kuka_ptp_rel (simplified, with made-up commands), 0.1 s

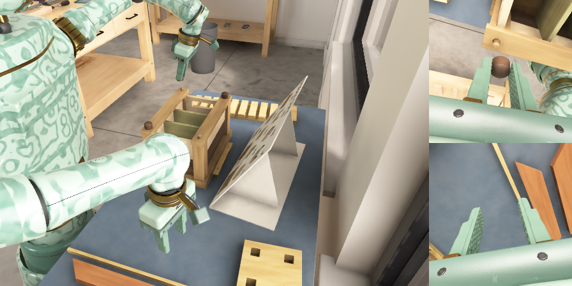R joints 115 52 -113 106 -111 93 51, 481 -270 155, -1 -1 -100, -45 -89 1, 44. L joints 135 57 -125 109 153 -115 -108, 410 321 237, -25 5 -97, -18 -98 -1, 23. Torso joints 296. Base. Camera 591 -650 682, -5 80 -60, 100 7 0

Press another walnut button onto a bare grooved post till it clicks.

L: PTP_REL {A1 -0.92, A2 0.31, A3 0.16, A4 0.13, A5 -1.08, A6 0.64, A7 -0.35}
L: GRIP(0.0)
